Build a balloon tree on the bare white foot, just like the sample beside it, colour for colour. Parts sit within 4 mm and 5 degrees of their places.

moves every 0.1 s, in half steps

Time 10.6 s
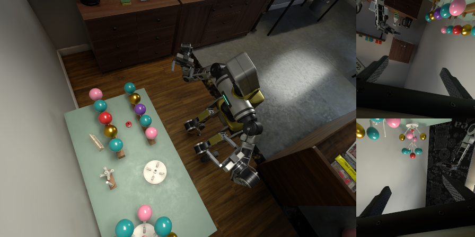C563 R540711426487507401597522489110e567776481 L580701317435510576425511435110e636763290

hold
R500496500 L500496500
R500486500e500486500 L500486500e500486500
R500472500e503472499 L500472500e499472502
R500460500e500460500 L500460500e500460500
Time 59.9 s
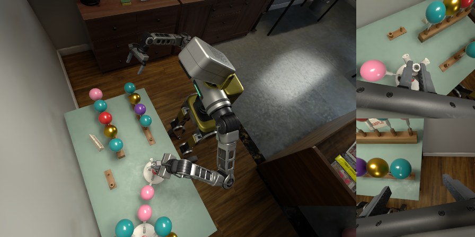C563 R463741455460584463432499573110e546717508 L508737297439577519530500595014e602733281

L523510507501500503500
L510512503501500503500
hold
hold
hold
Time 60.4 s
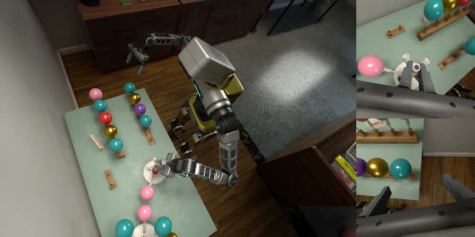C563 R463741455460584463432499573110e546717508 L511739298438576519530501595014e607734283

L498506499
L498512499500498500500
L498516499
L498520499
L500524500
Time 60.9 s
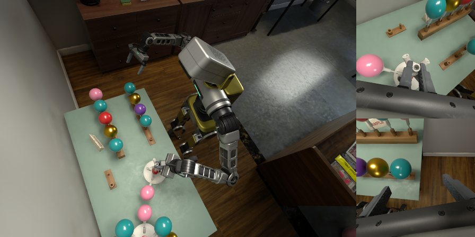C563 R463741455460584463432499573110e546717508 L510743298438576518529501596014e608735284

L500526500
L500522500
L500516500501500498500
L500508500
hold
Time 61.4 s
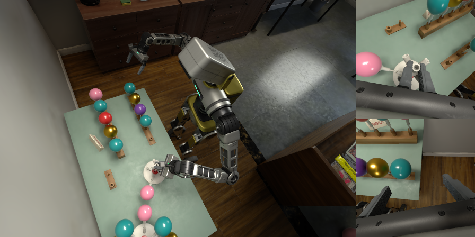C563 R463741455460584463432499573110e546717508 L510747298438577519529500596014e609736286

hold
L500500500500500500524
hold
hold
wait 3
L513482496
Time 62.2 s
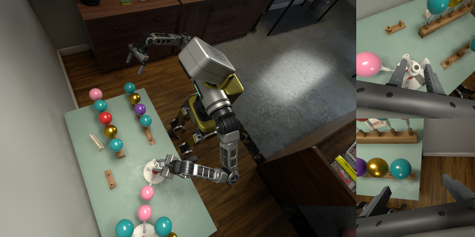C563 R463741455460584463432499573110e546717508 L510747298438577519529500596038e609736286

L527464491
L527448496501494503500
L513444505503486508500
L477460524503482511500e471510499
L442486542503480511500e439522500
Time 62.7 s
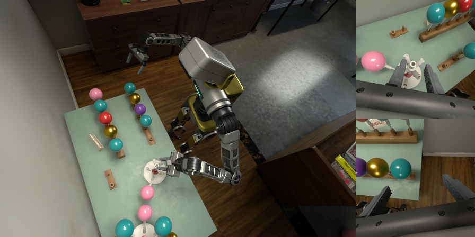C563 R464741455460584463432499573110e546717508 L513735299433573514521500598038e610735285

L422510552502482510500e424532513
L419526553502484510500e425540529
L421538554502486510500e433544544
L423546555500486509500
L424552553499486511500
